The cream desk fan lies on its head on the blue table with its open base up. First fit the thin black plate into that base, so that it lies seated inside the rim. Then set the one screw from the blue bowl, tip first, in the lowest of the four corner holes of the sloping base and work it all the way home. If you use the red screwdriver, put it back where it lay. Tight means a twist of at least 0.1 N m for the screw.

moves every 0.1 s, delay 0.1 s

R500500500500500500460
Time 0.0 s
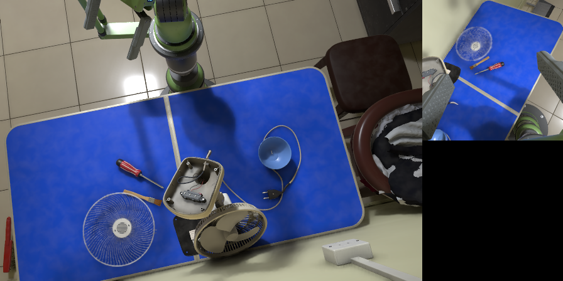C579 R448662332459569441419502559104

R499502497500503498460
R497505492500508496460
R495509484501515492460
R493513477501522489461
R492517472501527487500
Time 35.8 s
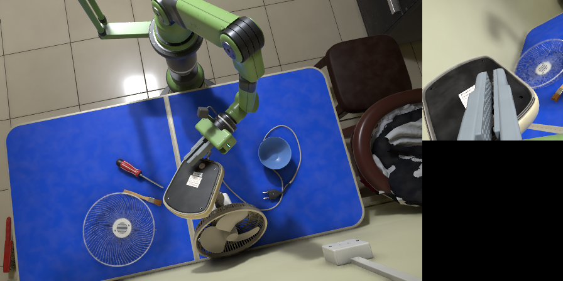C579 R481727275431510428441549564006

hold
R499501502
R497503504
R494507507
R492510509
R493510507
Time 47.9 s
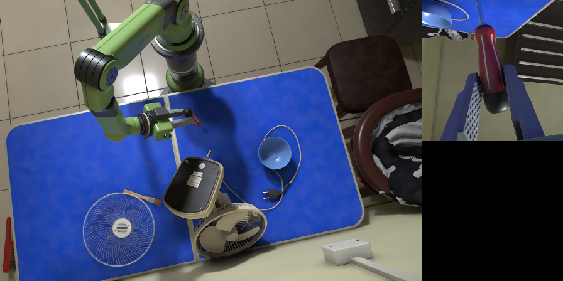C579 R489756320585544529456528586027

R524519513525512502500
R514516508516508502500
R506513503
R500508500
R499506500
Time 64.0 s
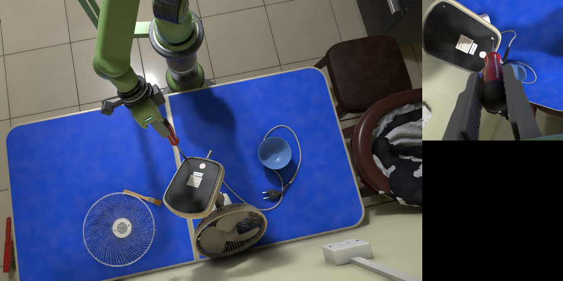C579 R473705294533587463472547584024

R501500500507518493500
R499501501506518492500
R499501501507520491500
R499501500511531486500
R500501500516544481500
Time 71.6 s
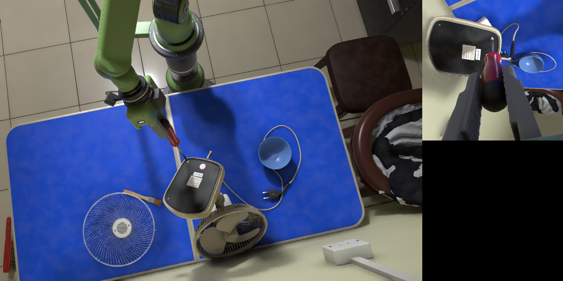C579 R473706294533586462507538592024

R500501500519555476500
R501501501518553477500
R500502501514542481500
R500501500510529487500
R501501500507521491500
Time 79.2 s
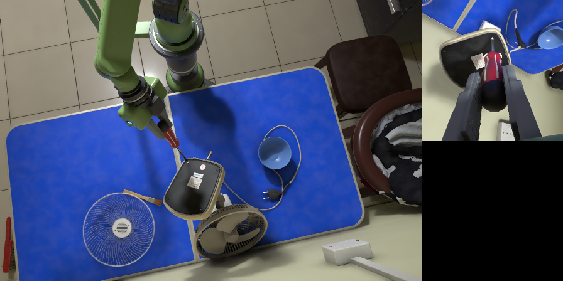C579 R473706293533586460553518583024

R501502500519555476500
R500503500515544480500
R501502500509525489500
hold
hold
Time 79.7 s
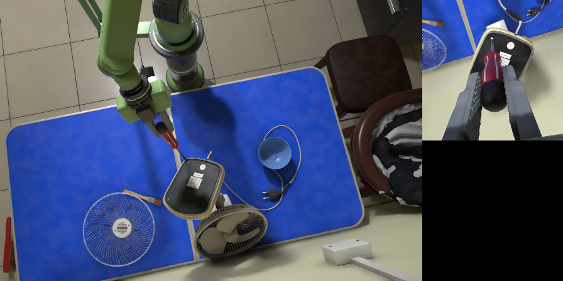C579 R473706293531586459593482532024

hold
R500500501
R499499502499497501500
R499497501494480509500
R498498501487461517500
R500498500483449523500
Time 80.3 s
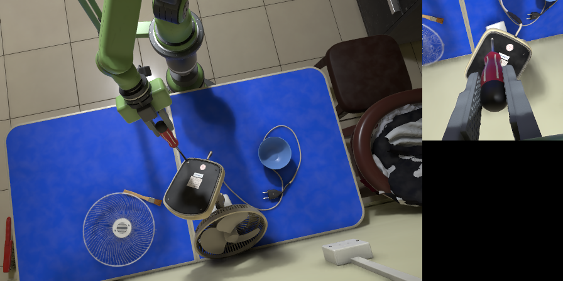C579 R473705293531586460588490546024

R500500501481447524500
R500500500481446524500
R499500499481445524500
R499499497482445524500
R500499499482446524500
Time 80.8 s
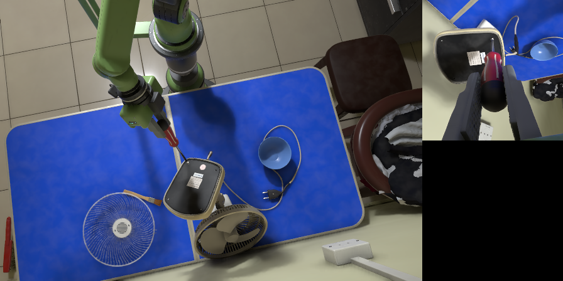C579 R472705293533586462515535592024

R501500500481446524500
R501499500481446524500
R500500500481446524500
R500499500481445524500
R500500500481445524500
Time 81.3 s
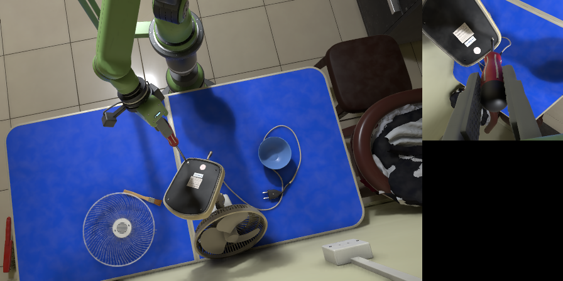C579 R473705293532588464427547550024

R501499499482446524500
R500500500481446524500
R501500501481446524500
R501500501481446524500
R502499500482445525500
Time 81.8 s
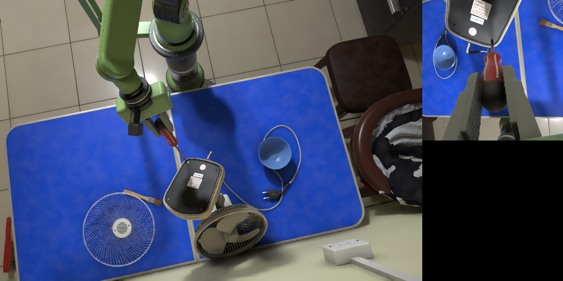C579 R473705293529588463410513459024

R500499500482446524500
R500499499482445524500
R500501501481445524500
R500501501481445524500
R500500502481445524500
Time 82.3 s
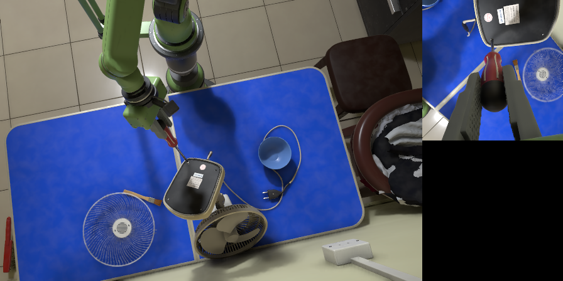C579 R473705293528588462480466408024

R500499500483449523500
R501500501488466516500
R500500500495484507500
hold
hold
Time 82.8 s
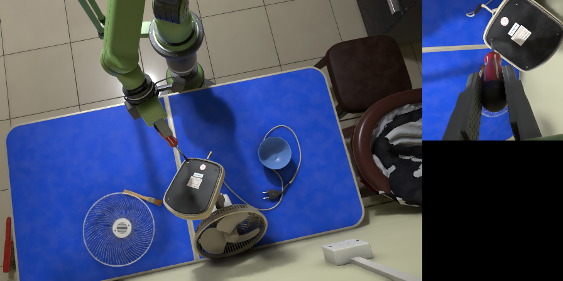C579 R473705294528587460542452423024

hold
R500502499
R500504498501503499500
R500505499506520491500
R501502498513539483500
R501502499517551477500
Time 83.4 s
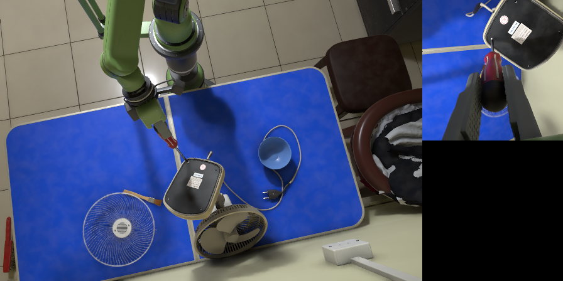C579 R473706293527588460534453419024

R502501498519555476500
R500502499518555475500
R500502497519555475500
R500501497519556475500
R500501498518553477500
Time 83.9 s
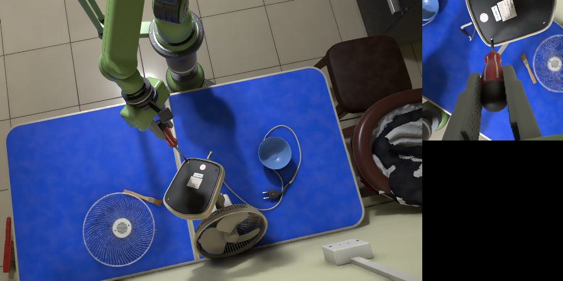C579 R473706293528589463444484418024

R501502499513543482500
R500502499509530487500
R501501498507522491500
R501501498506520492500
R500502498506519492500
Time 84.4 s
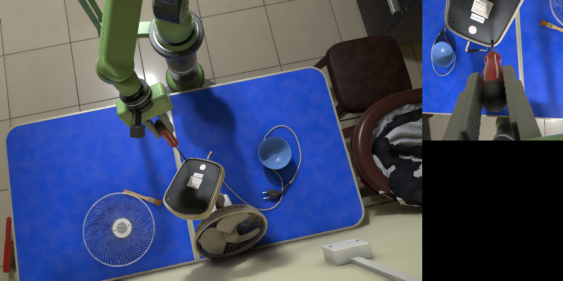C579 R473706293530589465407519467024

R500502498506521491500
R500502499510533486500
R500502499514545481500
R499502499517553477500
R499502498518553477500
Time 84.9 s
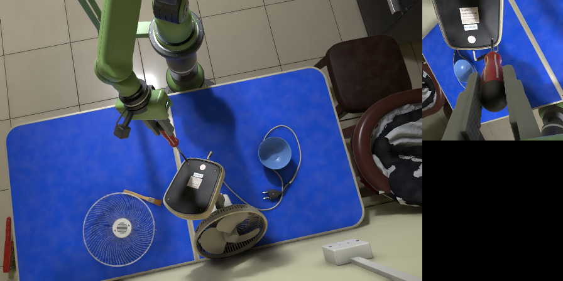C579 R473706293532588465409539515024

R500502499514543482500
R500502499510531487500
R500502499507523491500
R500502499506520492500
R501502499506519493500
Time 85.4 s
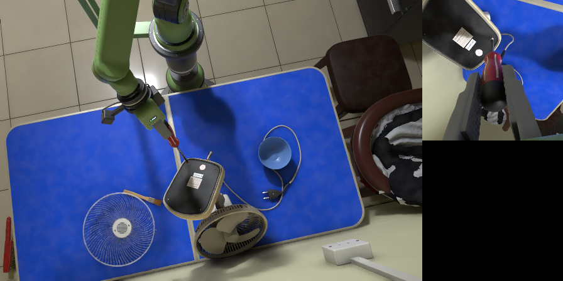C579 R473706293534587464450549571024

R501502499507521492500
R500502499511532487500
R500502499515545481500
R500502500518554477500
R500502500519556476500
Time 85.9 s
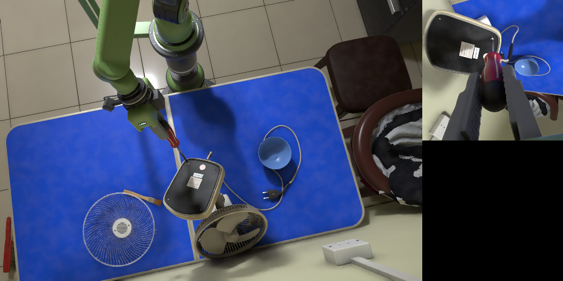C579 R473706293534586462496541591024

R501502500519556476500
R499502499520556475500
R501502499520556476500
R500502500518552477500
R501502500512536485500
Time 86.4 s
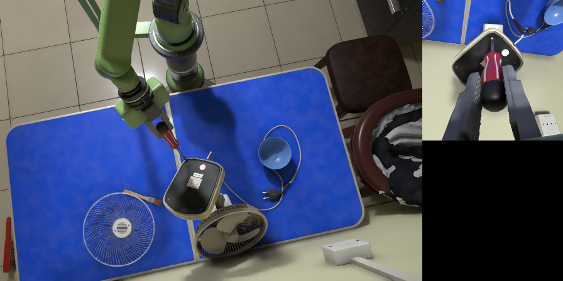C579 R473706293533586460580498560024

hold
hold
hold
R500500500
R499499502499498501500
R499497501494481509500
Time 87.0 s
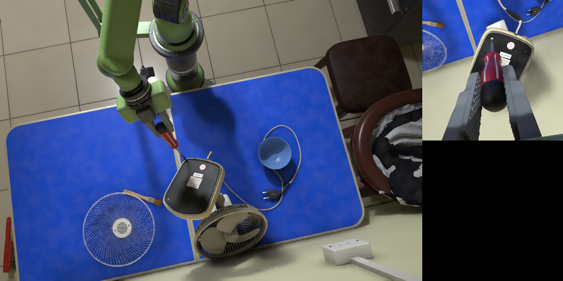C579 R473706293531586459593481532024

R498498501487461517500
R500498500483449523500
R500499500481446524500
R499499499481445524500
R499500499481445524500
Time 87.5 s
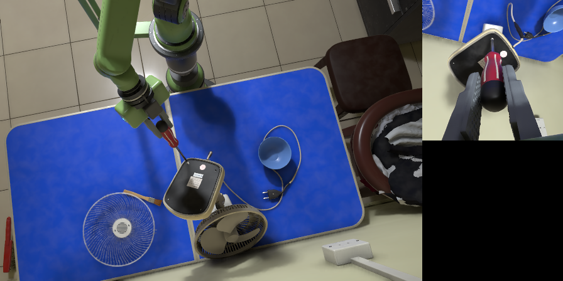C579 R473705293532586460560514579024

R499500499481445524500
R500500500481446524500
R501499500481445525500
R500499500481446524500
R500500500481446524500
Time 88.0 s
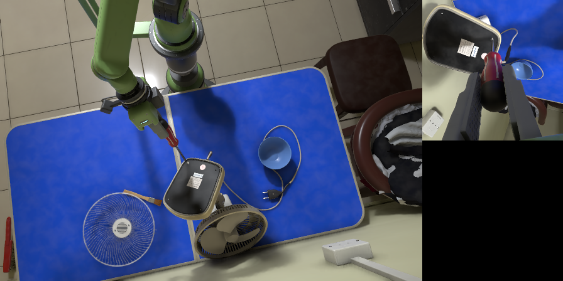C579 R472705293533587463467547582024

R500500500481445524500
R501499499482446524500
R500499499481445524500
R500500500481445524500
R501500500481445524500
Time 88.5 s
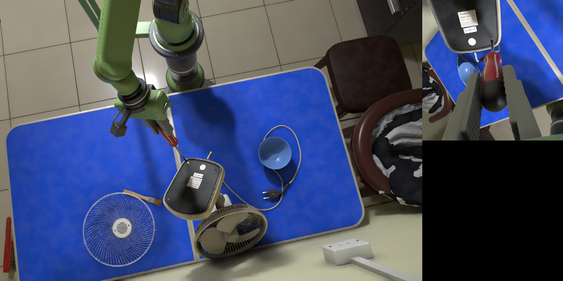C579 R472705293531588465406535505024

R501500501481446524500
R501500501481446524500
R500500501481445524500
R500499499482445524500
R501499499482445525500
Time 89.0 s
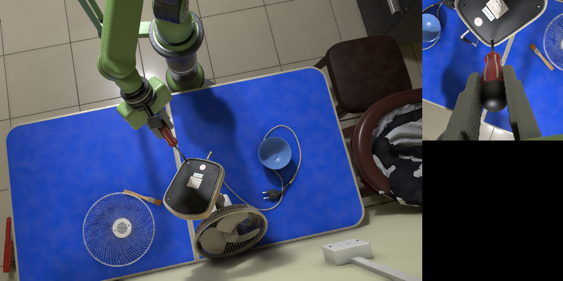C579 R473705293528588463437488423024

R501500501481445525500
R500501502481446524500
R499500501482449522500
R499500500488465515500
hold
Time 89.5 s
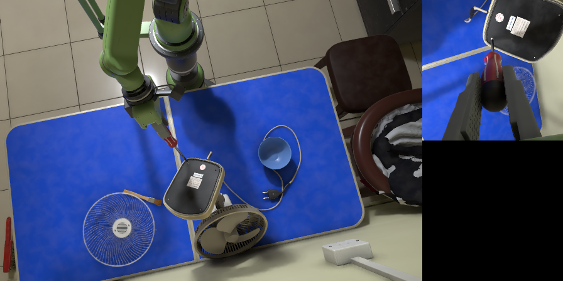C579 R473705293527588460527453416024

R500500500499496502500
hold
hold
R501501499
R501503498501503498500
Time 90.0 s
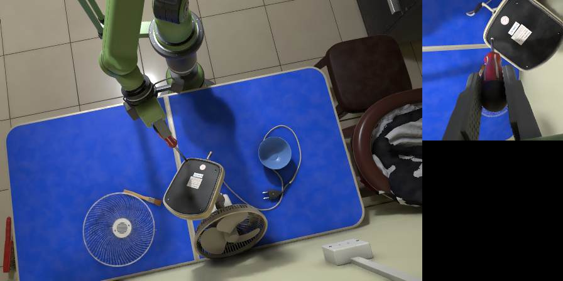C579 R473705293528587460542452423024

R501504498507520491500
R501503498513539483500
R502501499517551478500
R502502499518555476500
R501502499518556475500
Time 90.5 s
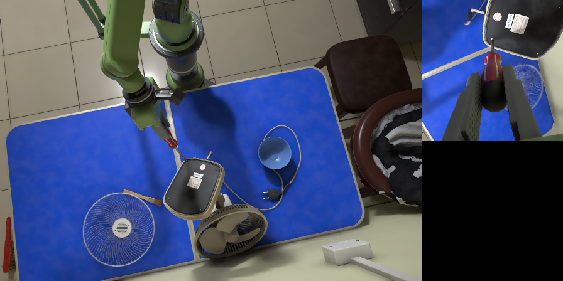C579 R473706293527588462500460408024

R500501497519556475500
R500501497519556475500
R500502498518555475500
R500502499517555476500
R500502498518556476500
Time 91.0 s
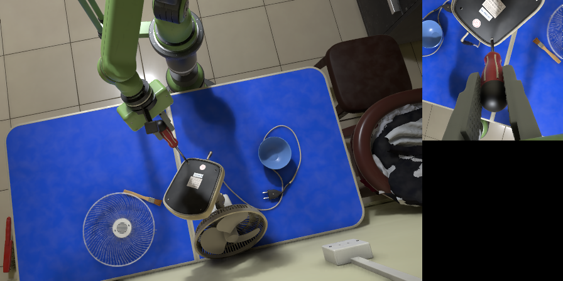C579 R473706293529589465418504443024

R501502499518556476500
R500502498518554477500
R500502498514543482500
R500502499509530487500
R500502499506522491500
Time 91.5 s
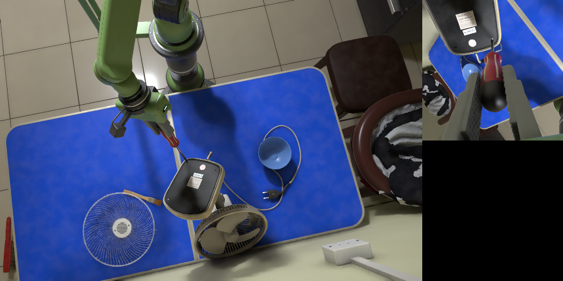C579 R473706292532588465414542528024

R500502498506519492500
R500502498506519492500
R499503499506521491500
R500503500510533486500
R500502499515545481500
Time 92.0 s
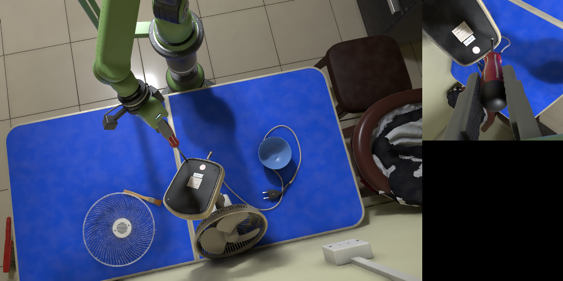C579 R473706293533587464435548558024

R501502499518553478500
R500503499518553477500
R500503499514542482500
R499503499510530487500
R500502498508522491500
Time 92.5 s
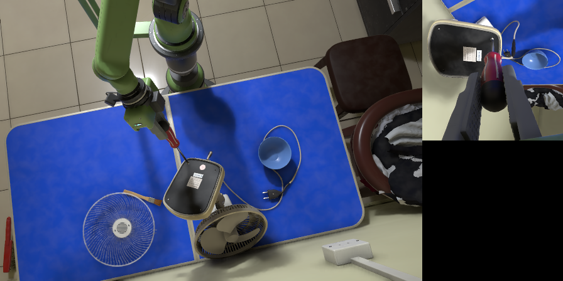C579 R473706293534586462510537592024

R501502499507520493500
R501502500506519493500
R501503501506521492500
R499503499511532486500
R501502499516545481500
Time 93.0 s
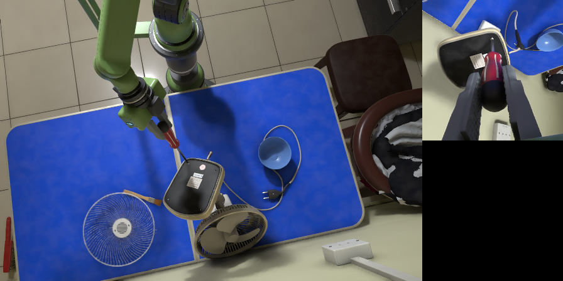C579 R473706293533586460545523587024

R500503500518552477500
R501502499518552478500
R502502500512536485500
R501502499506517493500
hold
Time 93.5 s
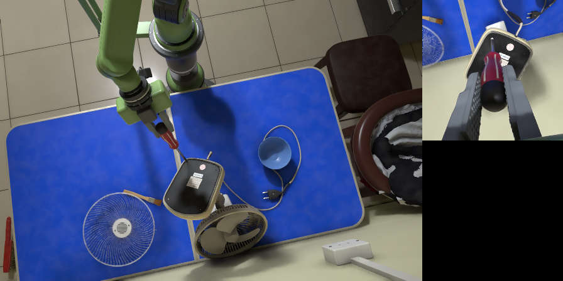C579 R473706293531586459592483534024

hold
hold
R500500500
R500498501499497502500
R499498501493480509500
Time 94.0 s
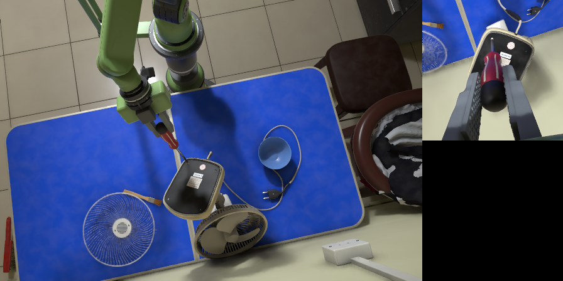C579 R473706293531586459593481531024

R500497501487461518500
R499499501482449523500
R499500500481446524500
R499500500481445524500
R499499498482445524500
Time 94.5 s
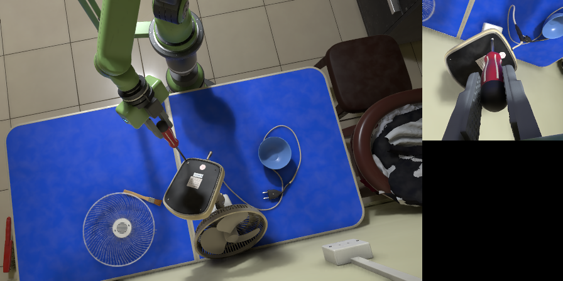C579 R473706293533586460552519583024

R499499498482445524500
R499500499481445524500
R501499500481446524500
R501499500481446524500
R501499500481446524500
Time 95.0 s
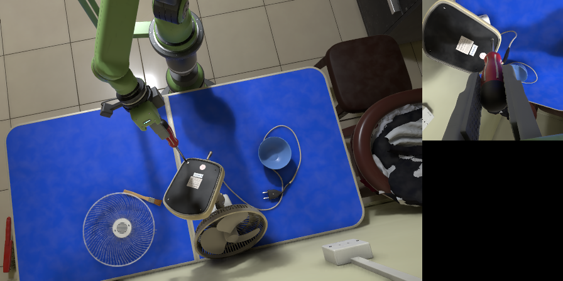C579 R472705293533587463458548577024

R500500500481445524500
R500500500481445524500
R500500500481445524500
R500500500481445524500
R500499500481445524500
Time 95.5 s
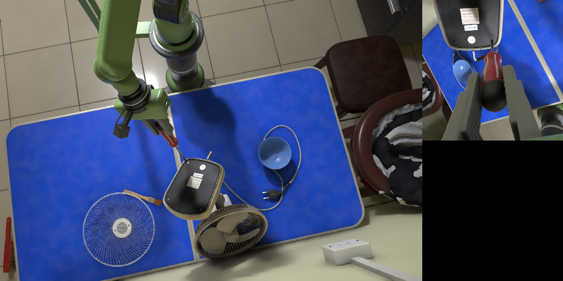C579 R473705293531588465405531495024

R501500501481446524500
R501500501481446524500
R501500501481446524500
R500499499482445524500
R500500499482445524500
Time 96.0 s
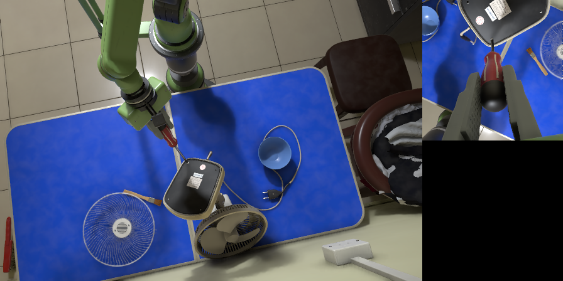C579 R473705293528588463444483419024

R500500500481445524500
R500500501481445524500
R500500501482449523500
R501500501488466516500
R500500502494485507500
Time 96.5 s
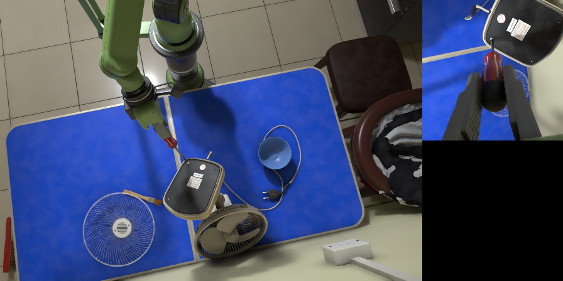C579 R473705293528588460535452419024

R500500501
R499500499500499500500
hold
hold
hold
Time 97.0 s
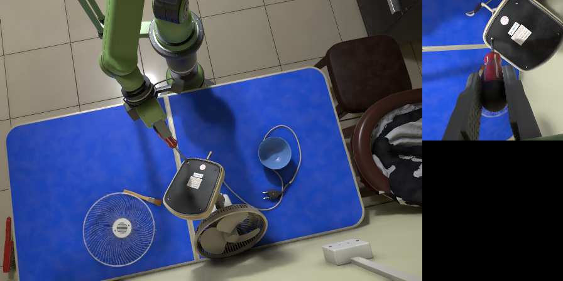C579 R473705293528587460543452424024

R501501500
R502503499501504499500
R501504498507520491500
R501502499513539483500
R500502499517551477500
R501502499518555476500
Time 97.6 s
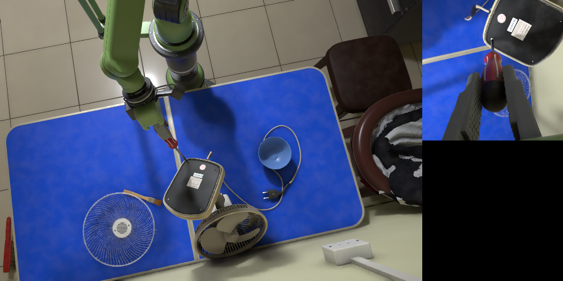C579 R473706293527588461518455412024

R500502498519555475500
R500502498519556475500
R501502498518555476500
R501501497519556476500
R500501497519556476500
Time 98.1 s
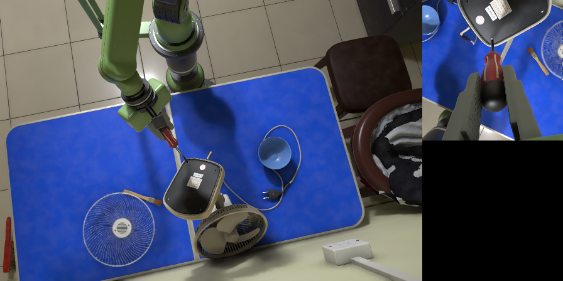C579 R473706293529589464430494429024

R500502499518557475500
R500502499518557476500
R500502499518557476500
R500502498519556476500
R500502499518556476500
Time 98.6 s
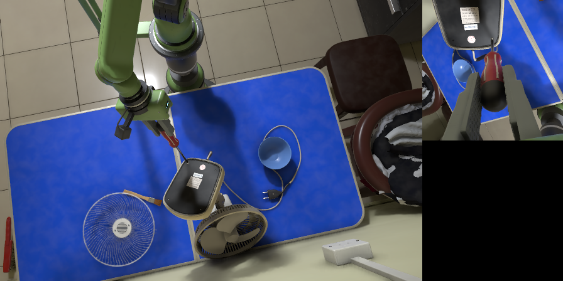C579 R473706292531588465409538515024

R499503499518556476500
R499502499518554477500
R500502499514543482500
R499503499510530487500
R500502499507522491500
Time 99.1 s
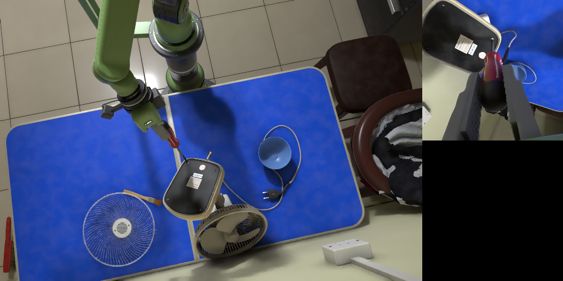C579 R473706292534587463471547584024

R500502498507519492500
R501502500506519493500
R501502499507521492500
R501502499511533487500
R500502500515545481500
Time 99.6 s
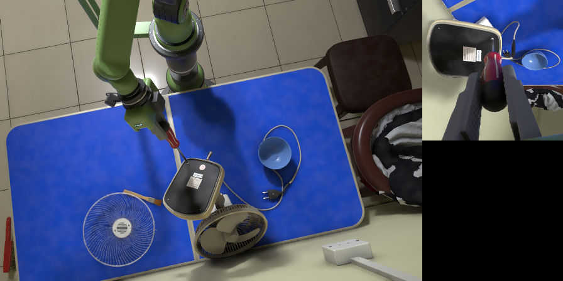C579 R473706293534586462507538592024

R500503500518553477500
R500503500519555476500
R500502499520556476500
R502502500518553478500
R501502500512536485500
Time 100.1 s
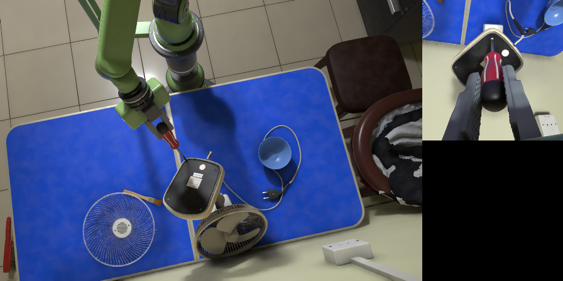C579 R473706293532586460580498560024

hold
R500502499
hold
hold
R500500501500501500500
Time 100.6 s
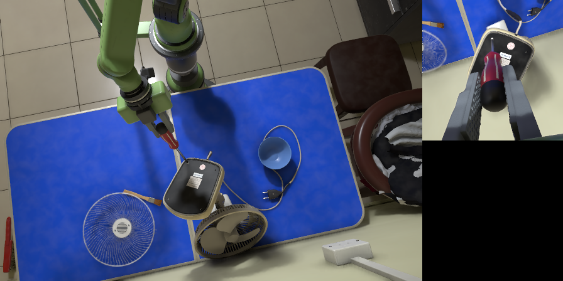C579 R473706293531586459593481532024

R499499501499498501500
R499498502493481509500
R498498501487461517500
R499498500483449523500
R499499499482446524500
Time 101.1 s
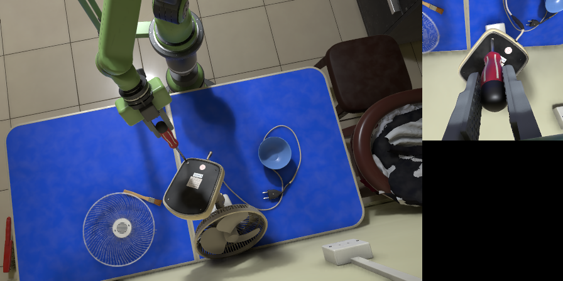C579 R472706293532586460580499561024

R500500500481446524500
R500500500481445524500
R500500500481445524500
R499500499481445524500
R500500500481446524500
